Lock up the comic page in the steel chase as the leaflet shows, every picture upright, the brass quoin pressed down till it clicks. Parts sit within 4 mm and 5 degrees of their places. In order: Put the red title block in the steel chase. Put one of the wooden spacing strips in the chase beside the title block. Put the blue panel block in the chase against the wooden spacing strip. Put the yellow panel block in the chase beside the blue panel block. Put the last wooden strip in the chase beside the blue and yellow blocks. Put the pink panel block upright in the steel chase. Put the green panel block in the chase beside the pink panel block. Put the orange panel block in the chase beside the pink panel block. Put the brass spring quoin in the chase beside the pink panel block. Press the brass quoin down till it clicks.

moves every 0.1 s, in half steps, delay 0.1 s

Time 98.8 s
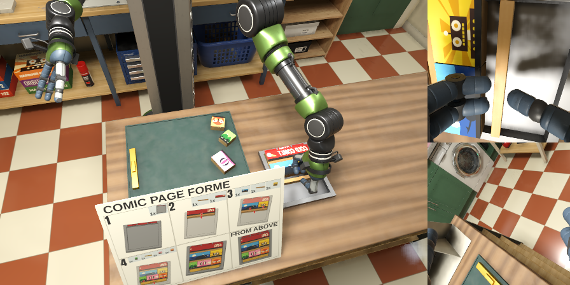C556 R398634377481556419431551552126t500425646i512574647m488574647e398606518 L581690349496599514522515404015t500517629i512485631m488484631e537599428

L449452522448582466500
L442452521452596459500
L439458519462606455500
L438464516472610450500
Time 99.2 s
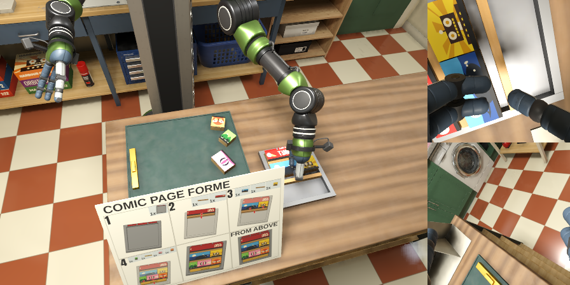C556 R398634378481556419431551552126t500425646i512574647m488574647e398606518 L574681352513598483478486403016t500517629i512484631m488484630e524612449

L438470513482612449500
L438478513491612445500
L437484515499612445500
L436488517507612443500
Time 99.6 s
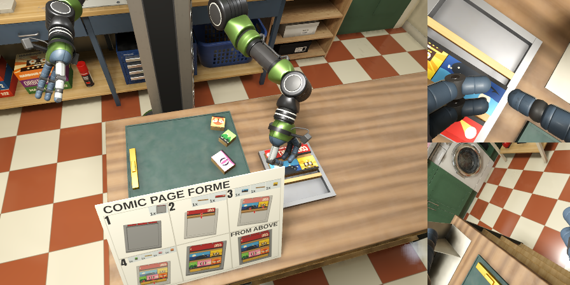C556 R398634377481556419431551552126t500425646i512574647m488574647e398607518 L564675354523588458420492440016t500517629i512484631m488484630e518615459

L438490516514610443500
L438494516518608443500
L438496516523608444500
L439496514525608445500
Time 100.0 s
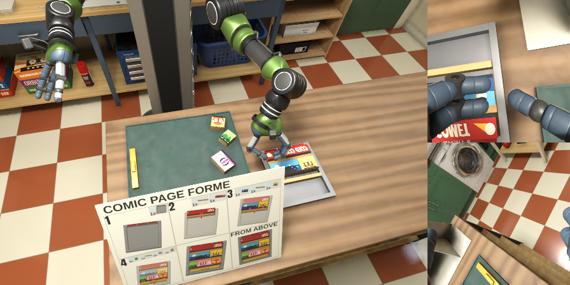C556 R398634377481556419431551552126t500425646i512574647m488574647e398607518 L554674356522583449403522495016t500517629i512484631m488484630e516615459

L439498514528608447500
L441498513529608450500
L439498512532608452500
L438498513533610454500
